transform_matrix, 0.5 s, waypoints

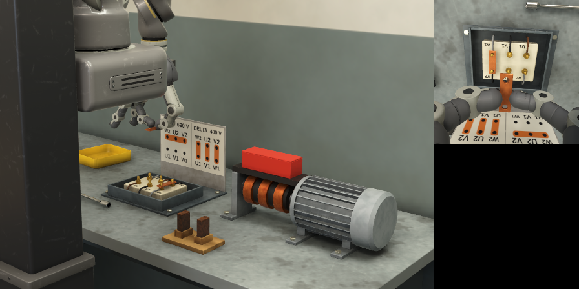R 461 249 177, -1 -1 -100, -1 100 -1, 7, tips 0 -17 158, 30 106 171, 0 13 160, -30 100 174. Base. Camera -714 -910 573, 74 62 -26, 64 -77 1
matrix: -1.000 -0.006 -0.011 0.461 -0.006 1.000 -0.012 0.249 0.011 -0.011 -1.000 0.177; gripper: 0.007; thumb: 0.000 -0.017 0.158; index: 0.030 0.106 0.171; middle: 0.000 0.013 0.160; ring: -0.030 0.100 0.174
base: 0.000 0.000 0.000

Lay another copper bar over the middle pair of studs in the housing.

matrix: -1.000 -0.005 -0.004 0.464 -0.005 1.000 -0.005 0.254 0.004 -0.005 -1.000 0.074; gripper: 0.000; thumb: 0.000 -0.015 0.157; index: 0.030 0.111 0.168; middle: 0.000 0.008 0.157
